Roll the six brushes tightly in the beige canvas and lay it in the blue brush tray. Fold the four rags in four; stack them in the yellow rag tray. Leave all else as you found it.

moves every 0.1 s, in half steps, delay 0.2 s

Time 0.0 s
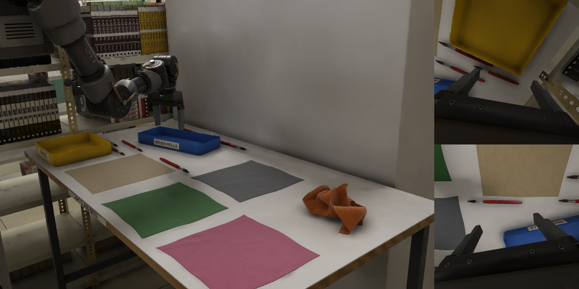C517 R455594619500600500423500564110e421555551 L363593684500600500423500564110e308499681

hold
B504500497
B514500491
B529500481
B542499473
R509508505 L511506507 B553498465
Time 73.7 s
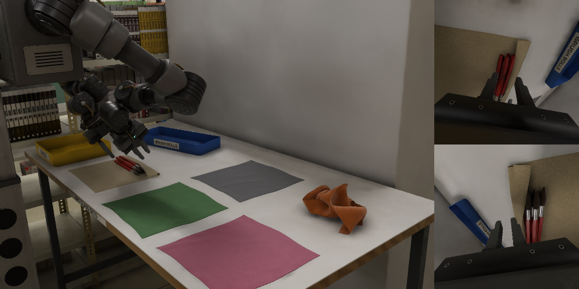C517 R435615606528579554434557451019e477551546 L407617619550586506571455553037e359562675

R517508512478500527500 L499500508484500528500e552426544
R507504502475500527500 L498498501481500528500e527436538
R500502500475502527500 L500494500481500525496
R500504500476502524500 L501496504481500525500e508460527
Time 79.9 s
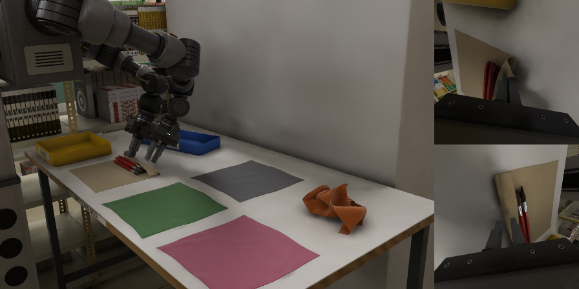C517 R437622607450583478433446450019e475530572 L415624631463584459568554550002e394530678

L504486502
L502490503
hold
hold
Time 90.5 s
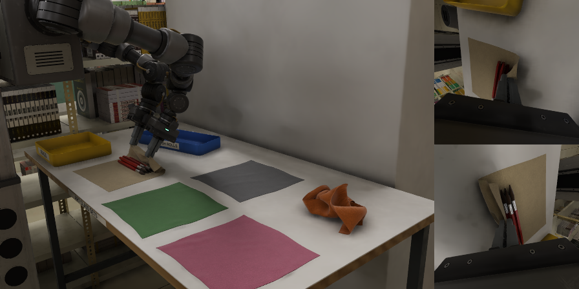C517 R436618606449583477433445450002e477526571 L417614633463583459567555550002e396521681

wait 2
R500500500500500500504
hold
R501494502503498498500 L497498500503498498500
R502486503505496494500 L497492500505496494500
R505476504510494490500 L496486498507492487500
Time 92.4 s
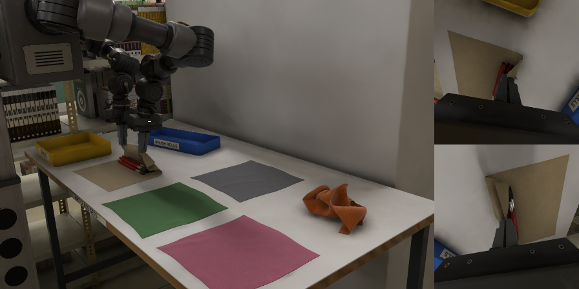C517 R431612602482598502426487434002e485521562 L409611627500598481574512566002e383522691

R480522480512500486500 L479522483513500487500
R481524482513500487500 L479524483513500487500
R481526482513500487500 L481524482513500487500
R482522483510500487500 L483522485511500489500
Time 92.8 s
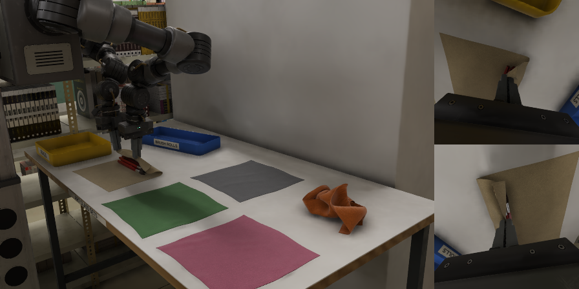C517 R427615599492599511425502434002e483526563 L405615623511599490575498566002e385528687

R485516487507500489500 L486518488508500491500e514522476
R492510493505500494500 L491510492505500494500
hold
hold
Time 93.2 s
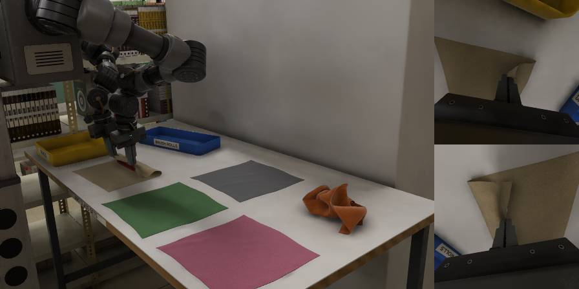C517 R423620595500598519426513434002e479532565 L402620620518598498574488566002e387534682

hold
hold
hold
R497500500
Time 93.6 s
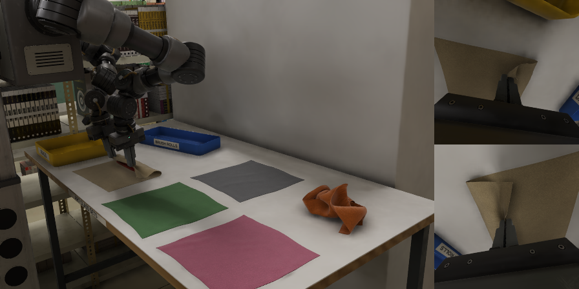C517 R423620595501598520426514434002e478533565 L401620620520598499574486566002e388535680

R496502498497500502500 L497504500497500502500
R494506495495500506500 L495508496495500506500
R494512492493500508500 L492512493493500508500
R494516492492500509500 L492514493492500509500
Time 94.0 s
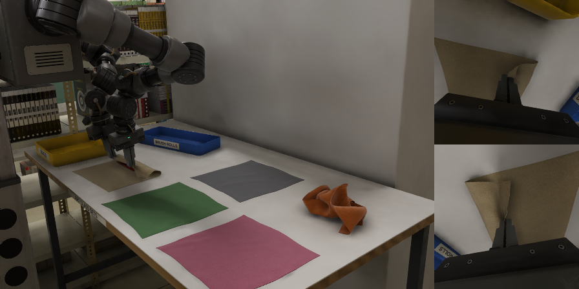C517 R422621595500598519426513434002e478533565 L401621620519598498574488566002e388535681

R496516495492500509500 L494516495492500509500
R499516498493500508500 L497516500493500508500
R501516502493500508500 L501516502494500505500
R504514502495500506500 L504514505494500505500
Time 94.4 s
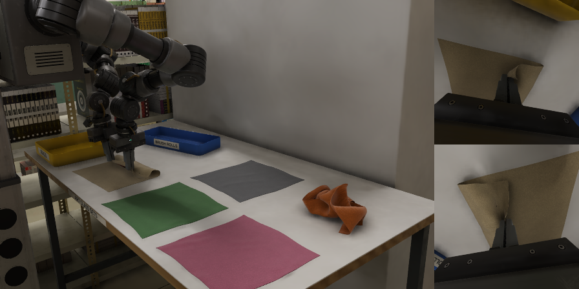C517 R421623594494599513425505434002e479534562 L400624618513599493575495566002e384536683

R508510507 L508510507
R512506509e503492500 L510506510
R514504512 L513502510
R514502512 L514502512501500502500
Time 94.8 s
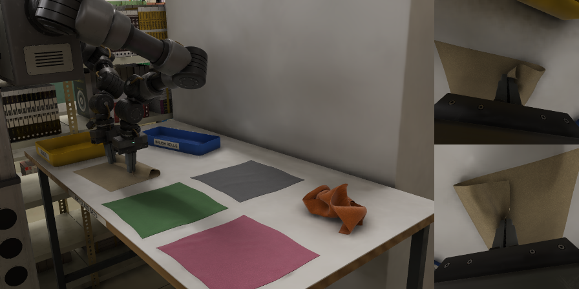C517 R422626594491599511425500434002e480535560 L401626619510599489575500566002e381537684

R510502510 L511502511
R509502508 L509500508
hold
hold
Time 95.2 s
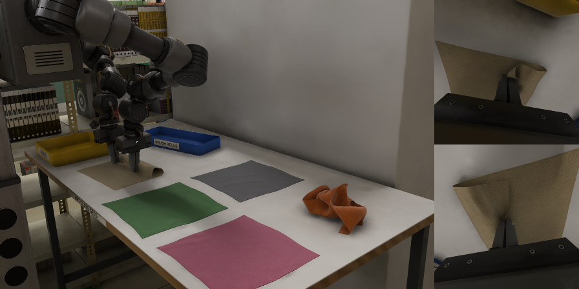C517 R425626597491599511425500434002e480534561 L403626621509599490575500566002e381536685

hold
R499500498500500500510 L498500497500500500510
R496500495500500500514 L495500496500500500514
R494500492 L494500495
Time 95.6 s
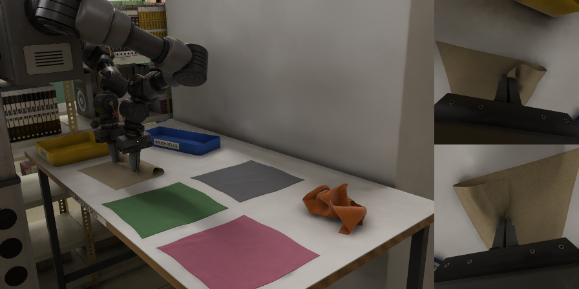C517 R425626597491599511425500434002e480534561 L403626622509599490575500566002e381536685

R492498493500500500518 L492498493500500500514
R491490492 L491490492
R491482492500500500522 L491480492500500500504
R491476492 L491476492
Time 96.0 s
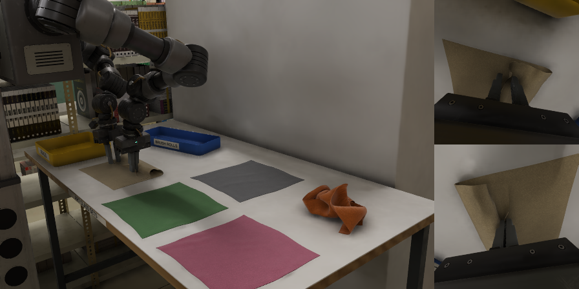C517 R424626596491599511425500434002e480534561 L402626621509599490575500566019e381536685

R490478490500500500518 L490476490
R491484479496498498500 L483484485502500503500
R493492468494498495500 L478492479506500505503
R492496451492498493500 L468496469509498508500e556502451
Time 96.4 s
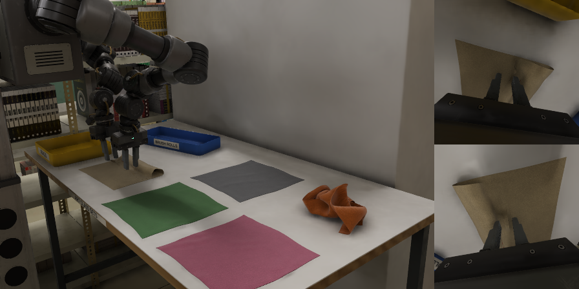C517 R422622594491599511425500434025e481532562 L400622619509599490575500566023e383535685

R491498439491500492503 L462496461510498510500e572494436
R487500434490500490500 L459500461510498510500e576488428
R481504436491500492500e474498535 L457504460509500508500e570492423
R471510444494500495500e471498538 L456512463e547508433
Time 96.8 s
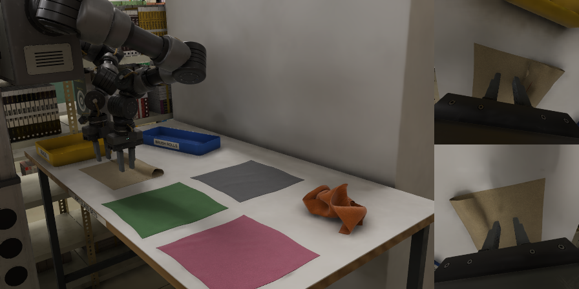C517 R420621584496600505426500433028e479532564 L394621613504600495574500567026e393534676

R466516453e471510528 L460516465
R467516465e473522514 L468516472
R475514474 L477512480
R487506487 L489506489
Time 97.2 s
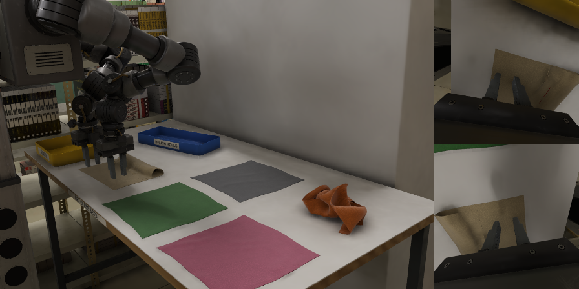C517 R415623573499600502426500433028e474533570 L386623606501600498574500567026e402535663

L495502496
hold
hold
R498508501 L500508503500502500500
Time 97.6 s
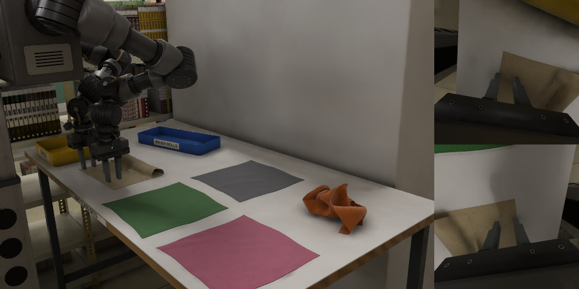C517 R412624571499600502426500433028e471536570 L383624604501600498574500567026e403538660

R497516500499504498500 L500514503501504502500
R497520500 L501520504501504502500
R496518501499504498500 L502518506501504502500
L501512504
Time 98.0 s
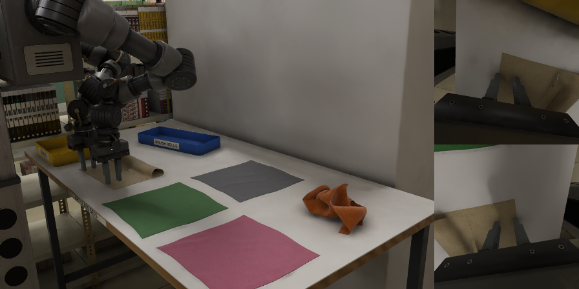C517 R412626571499600501425500434028e471537570 L383626604501600499575500566026e402539661

R497504500500502500496 L501506502502502499497
R501506502 L502506503
R502506503500500500495 L504506502500500500495
R505506506500500500495 L506506505500500500496
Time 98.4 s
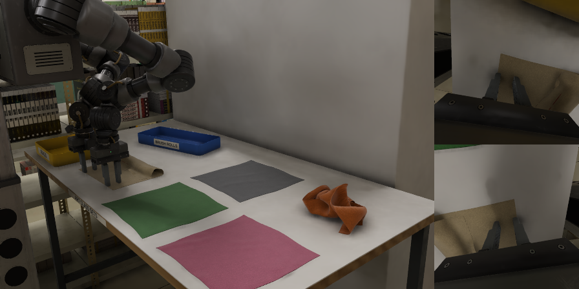C517 R412628571500600501424500435024e470539570 L383627605501600500577500564024e401540661

R505506506 L506506505500500500495
R506506505500500500497 L506506505
R508506504502500499495 L506506505500500500495
R508506504502500499495 L508506507
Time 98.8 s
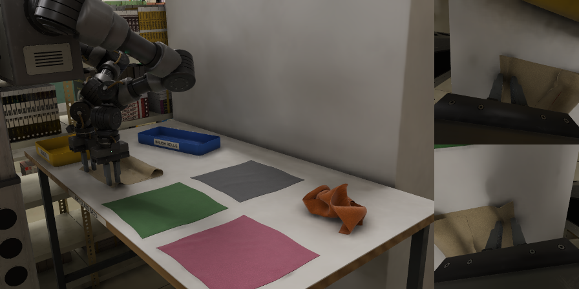C517 R412628572499600500424500435017e471538570 L384627605500600499577500564017e400540662

R508506504500502500495 L506506508499500498496
R509506505500502500496 L509506508
R511506507 L509506508502500499497
R508504507500500500497 L508506507
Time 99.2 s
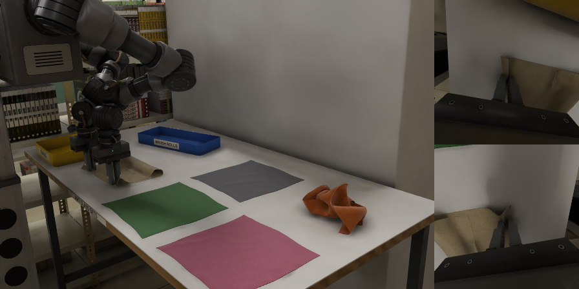C517 R413628572499600500424500436007e471538569 L385627606501600499577500564006e400539663

hold
L502506503500498500500
L502506503500498500497
R503506500502500499497
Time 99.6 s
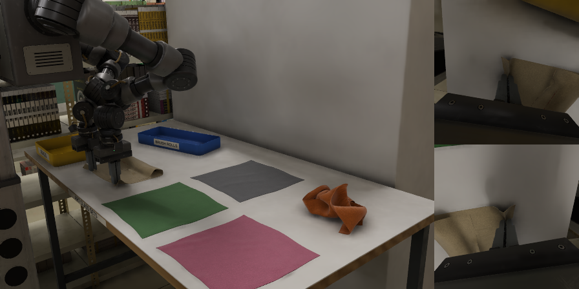C517 R414628573499600500424499436002e472537569 L386627606501600500577500564002e400539664

hold
L501506502500500500504
R503506500500500500504
hold
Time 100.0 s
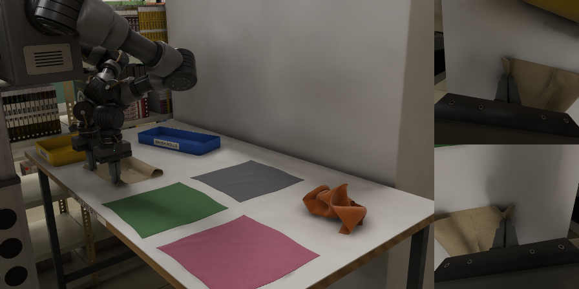C517 R414628573500600501424500435002e472538569 L386627607500600499576500564002e400539664

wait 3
R506492501501500502500 L502492503499500498500
R508478504 L505478506498500497500
R512460509505500504500 L509460508496500495500
R511450511505500504500 L514450512495500496500
R517448515501500504500 L517448515494500499500
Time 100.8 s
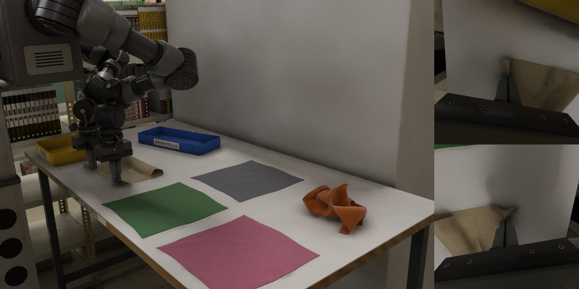C517 R414626573499600502424500435002e473536568 L386626607501600498576500564002e400538665

R521452517498500504500 L522450518496500501500
R527454522496500505500 L526454520497500502500
R528456524496500505500 L528458524496500505500
R532460525496500505500 L531460527496500505500
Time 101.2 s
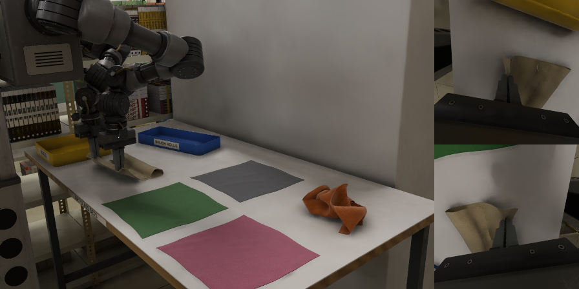C517 R418616576496600503424499435002e478528569 L389616610503600495576501564002e401529670

R532464528496500505500e527450489 L532464528496500505500
R535470531495500506500 L536470530494500505500
R539474533495500506500 L539474533493500508500e478456540
R539480533493500508500 L540480535493500508500e477462536
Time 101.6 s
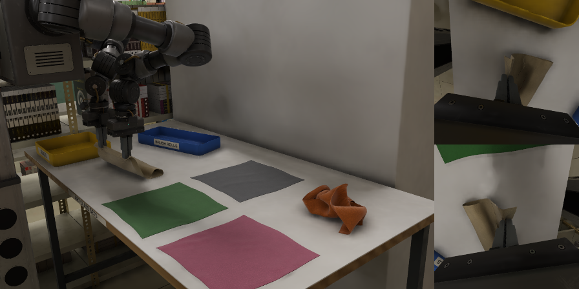C517 R423608581492600501424495435002e484518566 L395608615499600493576505564002e400519677

R543486535493500508500 L543486535493500508500e479466532
R541494534493500508500 L541496534493500508500
R543500535493500508500 L543502535493500508500
R540508535493500508500 L540508535493500508500
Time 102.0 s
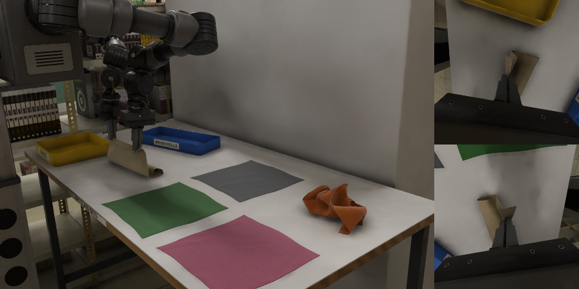C517 R431604588488599496424488436002e488512563 L403604621494599488576512564002e396512684

R540516535493500508500 L540514535493500508500
R540522532493500508500 L539522533493500508500
R539526531493500508500 L536528530493500508500
R534534527493500508500 L534534527493498508500
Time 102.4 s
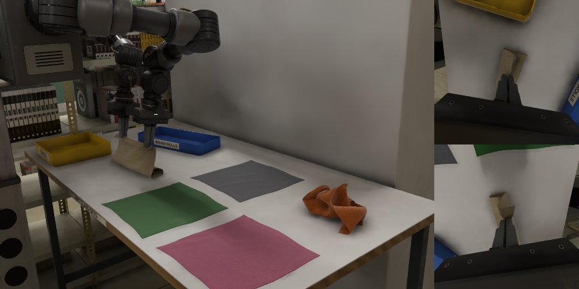C517 R439605595482598492425481436002e490511561 L411605628489598484575519563002e393510687

R530540525492500509500 L530538525492500509500
R524544522492500509500 L526544523492500509500
R523544520492500509500 L522546518492500509500
R515538513495500506500 L515538513493500508500
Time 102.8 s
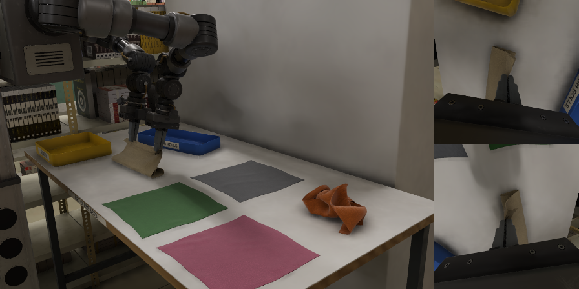C517 R446611600476596487427473438002e487514563 L418611634483596479574527562002e393514686

R512528509496500505500 L512528509496500505500
R505514504
L501506502
R500500500
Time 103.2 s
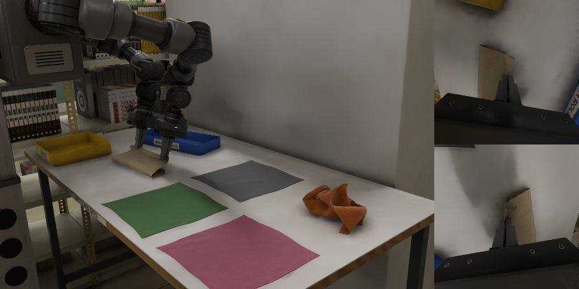C517 R450619604471594482428466439002e483519567 L422619637478594474572534560002e395519682

hold
hold
hold
hold
R500502500498502501500 L501502502498500501500
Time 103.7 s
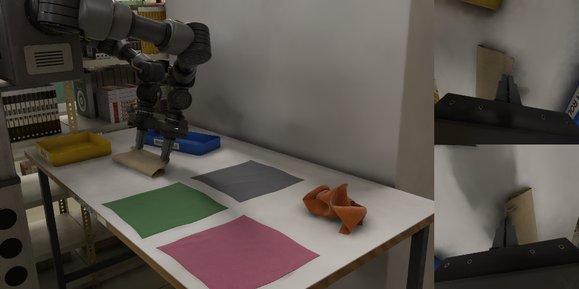C517 R450619604471594482428466439002e483519567 L422619637478594474572534561002e395519682

R501506502497502502500 L504506502498500504500
R502512503495502504500 L506510505496502505500
R505514504495500504500 L508512507496502505500
R505514504496502505500 L509514508495502504500
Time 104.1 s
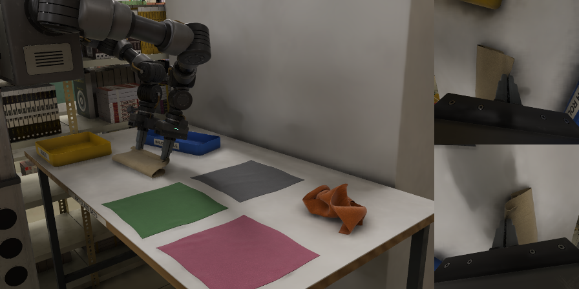C517 R450620604470594482428465440002e483520568 L422620638477594473572535560002e396519682

R504514505496502505500 L509514508495502504500
R502514503496502505500 L509514508496502505500
R502514503497502502500 L508514507498502504500
R504512502497502502500 L506512505498502504500
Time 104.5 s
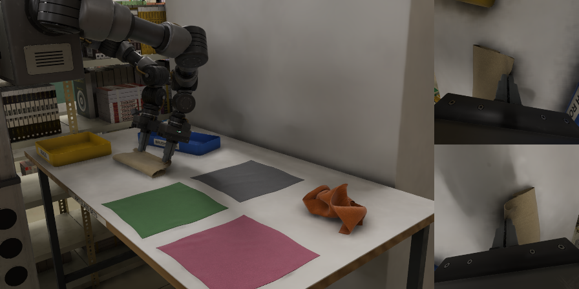C517 R451623605466592479429460442002e479522570 L424623639473592471571539558002e398521678

R504508502 L505508504
hold
L501502502
hold
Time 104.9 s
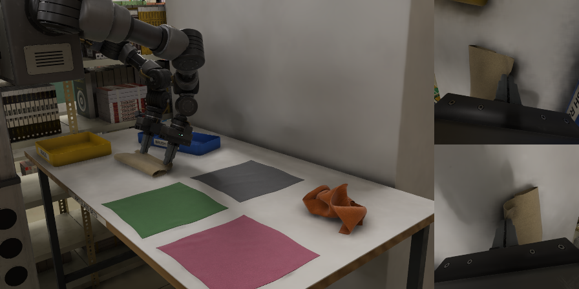C517 R452625605464591478429458443002e477524572 L426625640471591470571542557002e400522675

R500500500498500501500
hold
hold
hold
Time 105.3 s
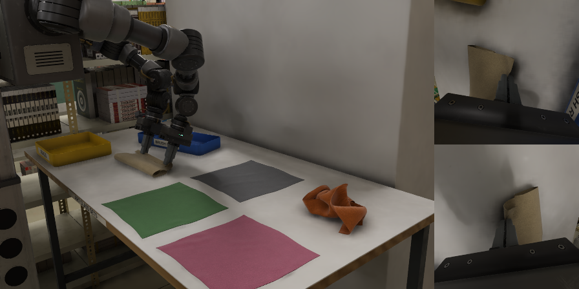C517 R452625605464591478429458443002e477524572 L426625640471591470571542557002e400523675

R500498500500500500510 L501498502498500501510
R504498502500500500515 L504498502498500501515
R505498504 L505498504500500500500
R505494504500500500523 L505496504500500500520
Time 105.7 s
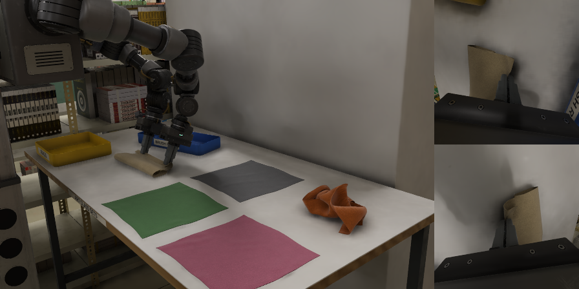C517 R452625605464590477429458443002e477524572 L426625640470591470571542557002e400523675

R510476503 L508482504
R516458498502500499508 L512470499502500499513
R526448478502506493500e549454459 L512462483506500495500
R530446454506512488506 L507464464511500489511e501468514
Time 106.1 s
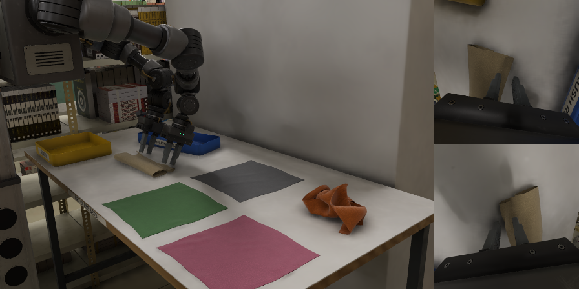C517 R453623606464590477429458443026e477522572 L427624641470590469571542556024e401522675

R534450433508518481500 L502470448516500485500e499476511
R535458425508520478506 L493480439519500482510e500490503
R534462420508520478500 L491486436520500480500e507500492
R533464421508520478505 L489490437520500480510e517496482
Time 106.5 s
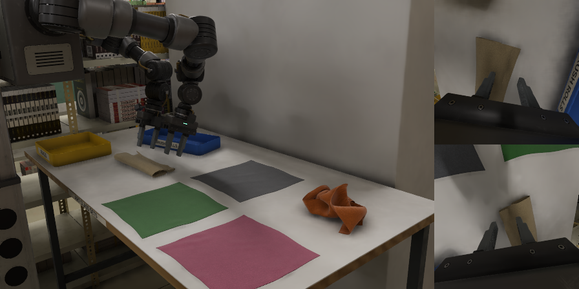C517 R459613599470594483422465447040e489514560 L429617636476594476573534559048e401516677

R534464420508520478500 L492490438520500480500
R536464419508520478506 L492490438520500480508
R536464419508520478500 L492500441519500482500
R533464421508520478503 L492512448516500485500
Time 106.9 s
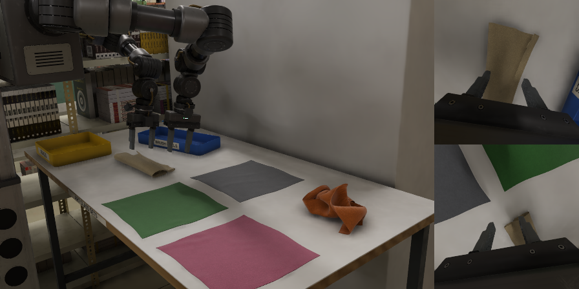C517 R465606583483598492411482457051e499508541 L427615623490599489577515563068e404516674

R527472436507516482500 L495524468
R520480454503512488500 L497528487505500496500
R510490480499506493500e503488485 L498520501
R504496495e503488498
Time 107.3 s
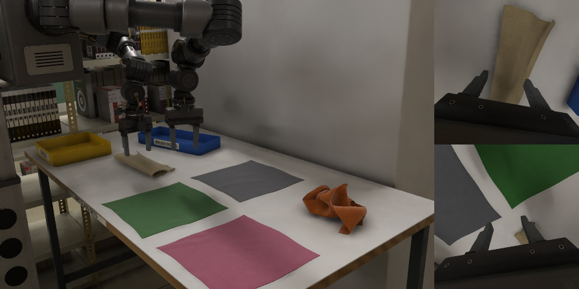C517 R472599568497600500405497469060e504503523 L426616613500600500577500563076e409519665

hold
L500500500
hold
L500504500
